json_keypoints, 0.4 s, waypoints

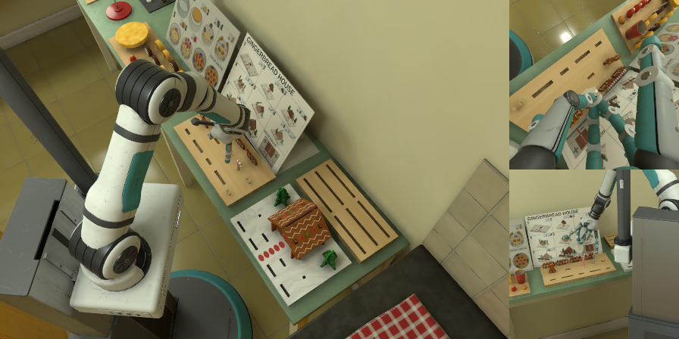R 210 519 186, -33 43 -84, 79 62 0, 4, tips 0 -10 146, 100 -33 140, 6 8 147, -6 7 147, -94 -31 143. Base. Camera 463 -302 1370, -9 50 -86, 99 9 -6
{"arm": {"points": [249.6, 467.5, 287.1, 200.6, 511.3, 186.0, 219.4, 526.0, 186.1], "thumb": [0.0, -10.1, 146.4], "index": [99.7, -32.6, 140.1], "middle": [6.4, 8.0, 146.5], "ring": [-5.8, 7.5, 146.9], "little": [-94.4, -30.5, 143.2]}, "base": [0.0, 0.0, 0.000]}

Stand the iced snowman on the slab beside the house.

{"arm": {"points": [304.4, 374.5, 297.3, 257.4, 417.9, 195.3, 273.1, 430.3, 195.3], "thumb": [0.0, 1.3, 139.6], "index": [100.1, -32.8, 140.2], "middle": [-0.3, -0.2, 140.3], "ring": [1.5, -2.2, 140.2], "little": [-93.8, -30.2, 143.6]}, "base": [0.5, -0.1, 0.000]}
